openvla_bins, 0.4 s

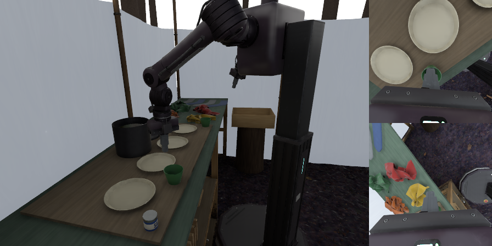R 362 -268 1451, -16 84 51, 64 49 -60, 0. L -77 100 782, 4 95 31, 87 -18 45, 0. Base. Camera 1266, -4 -95 -30

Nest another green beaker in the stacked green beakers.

128 128 128 128 128 128 0 151 169 111 127 113 123 1 128 128 128
